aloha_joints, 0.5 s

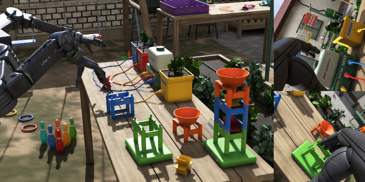R joints -66 65 94 135 89 -81 20, 326 -416 305, 0 0 -100, 100 0 0, 81, tips 13 -10 103, 18 89 104, 3 90 105, -11 90 102, -24 88 86. L joints 108 51 -132 76 29 19 45, 687 279 230, 63 -13 -77, -42 77 -47, 81, tips 13 11 103, 20 -89 104, 5 -90 105, -9 -33 56, -18 -33 50. Torso joints 690. Base. Camera -228 -1734 795, 47 81 -35, 86 -51 -4
[1.880, 0.893, -2.307, 1.327, 0.507, 0.337, 0.790, 1.00, 0.013, 0.011, 0.103, 0.020, -0.089, 0.104, 0.005, -0.090, 0.105, -0.009, -0.033, 0.056, -0.018, -0.033, 0.050, -1.150, 1.139, 1.648, 2.351, 1.550, -1.413, 0.353, 1.00, 0.013, -0.010, 0.103, 0.018, 0.089, 0.104, 0.003, 0.090, 0.105, -0.011, 0.090, 0.102, -0.024, 0.088, 0.086, 0.690, 0.000, 0.000, 0.000]

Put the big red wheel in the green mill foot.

[1.877, 0.914, -2.327, 1.334, 0.553, 0.304, 0.869, 1.00, 0.013, 0.010, 0.103, 0.020, -0.089, 0.104, 0.005, -0.090, 0.105, -0.009, -0.033, 0.056, -0.018, -0.032, 0.051, -1.151, 1.139, 1.648, 2.351, 1.549, -1.414, 0.354, 1.00, 0.013, -0.010, 0.103, 0.018, 0.089, 0.104, 0.003, 0.090, 0.105, -0.011, 0.090, 0.102, -0.024, 0.088, 0.086, 0.690, 0.000, 0.000, 0.000]
